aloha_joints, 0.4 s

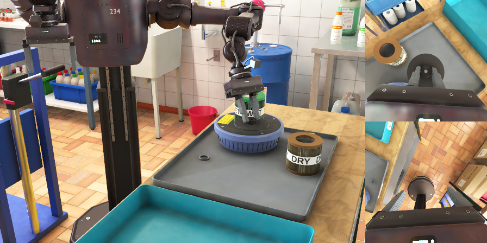R joints 143 27 -123 103 -75 44 158, 459 -134 351, 0 0 -100, 0 -100 0, 110. L joints 32 85 -31 112 -69 -24 -54, 502 442 179, 48 16 -86, 30 -95 -1, 29. Torso joints 740. Base. Camera 1674 133 660, -92 8 -38, 9 100 -2
[0.552, 1.479, -0.535, 1.948, -1.198, -0.411, -0.940, 0.26, 2.501, 0.473, -2.152, 1.801, -1.312, 0.761, 2.754, 1.00, 0.740, 0.000, 0.000, 0.000]

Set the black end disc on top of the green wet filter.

[0.611, 2.012, -0.712, 2.238, -0.916, -0.118, -0.821, 0.22, 2.503, 0.471, -2.153, 1.797, -1.314, 0.764, 2.751, 1.00, 0.739, 0.000, 0.000, 0.000]
